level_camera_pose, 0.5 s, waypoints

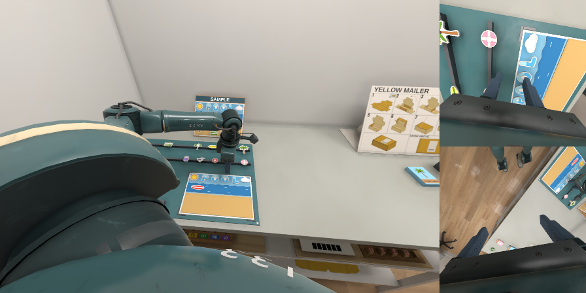R 328 43 124, 0 100 0, -71 0 71, 110. L 35 498 437, 0 100 -1, -17 -1 -99, 44. Base. Head 45 42. Camera 548, 0 67 74, 100 0 0
R582511281500600500429500571110 L509625359500600499483499401044 B500500500 E500500

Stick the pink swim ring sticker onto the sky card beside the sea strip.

L527627371501600500472500404044
